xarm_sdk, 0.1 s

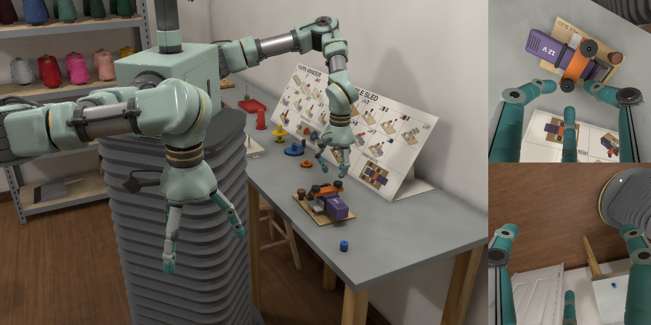R 327 -484 291, 0 0 -100, 0 100 0, 142, tips 0 -82 147, 71 41 147, -71 41 147. L 470 146 141, 0 0 -100, -99 -13 0, 43, tips 0 30 147, 25 -15 147, -25 -15 146. Base. Camera 648 -1017 732, -34 83 -44, 93 37 -3
right.set_servo_cartesian([327.0, -484.4, 290.5, 179.8, -0.2, 180.0])
right.set_gripper_position(850)
right.move_thumb(0.0, -81.8, 146.7)
right.move_index(70.7, 40.8, 146.7)
right.move_middle(-70.7, 40.8, 146.7)
left.set_servo_cartesian([470.2, 145.5, 140.5, 179.9, 0.0, -82.3])
left.set_gripper_position(258)
left.move_thumb(0.0, 30.1, 146.8)
left.move_index(25.5, -14.6, 146.6)
left.move_middle(-25.3, -14.7, 146.4)
base.move(0.0, 0.0, 0.0)

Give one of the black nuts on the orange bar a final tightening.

right.set_servo_cartesian([326.9, -484.6, 290.4, 179.8, -0.1, 180.0])
left.set_servo_cartesian([456.8, 131.8, 182.9, 179.8, 0.1, -82.3])
left.set_gripper_position(358)
left.move_thumb(0.0, 38.3, 146.6)
left.move_index(32.7, -19.0, 146.5)
left.move_middle(-32.5, -19.1, 146.3)
